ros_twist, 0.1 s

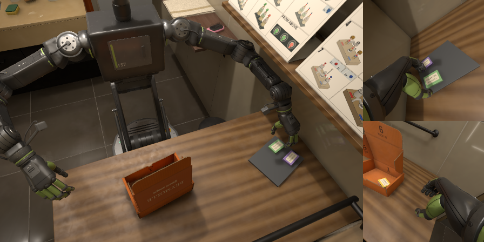R 513 -314 993, 4 36 -93, 95 26 14, 50, tips 15 14 124, 21 79 125, 4 79 125, -12 80 122, -27 81 109. L 527 543 894, -1 -1 -100, -94 -34 1, 59, tips 15 -9 125, 24 -84 125, 6 -84 125, -10 -40 66, -22 -39 60. Base. Camera 895 -55 1734, -56 20 -81, 30 95 3

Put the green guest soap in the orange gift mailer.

right_twist: {linear: {x: 0.000, y: 0.000, z: 0.000}, angular: {x: 0.00, y: 0.00, z: 0.00}}
right_gripper: {position: 0.050}
right_thumb: {thumb_x: 0.000, thumb_y: 0.000, thumb_z: 0.000}
right_index: {index_x: 0.000, index_y: 0.000, index_z: 0.000}
right_middle: {middle_x: 0.000, middle_y: 0.000, middle_z: 0.000}
right_ring: {ring_x: 0.000, ring_y: 0.000, ring_z: 0.000}
right_little: {little_x: 0.000, little_y: 0.000, little_z: 0.000}
left_twist: {linear: {x: 0.019, y: 0.005, z: -0.066}, angular: {x: -0.02, y: -0.03, z: -0.09}}
left_gripper: {position: 0.060}
left_thumb: {thumb_x: 0.000, thumb_y: 0.000, thumb_z: 0.000}
left_index: {index_x: 0.000, index_y: 0.000, index_z: 0.000}
left_middle: {middle_x: 0.000, middle_y: 0.000, middle_z: 0.000}
left_ring: {ring_x: 0.000, ring_y: 0.000, ring_z: 0.000}
left_little: {little_x: 0.000, little_y: 0.000, little_z: 0.000}
cmd_vel: {linear: {x: 0.000, y: 0.000}, angular: {z: 0.00}}
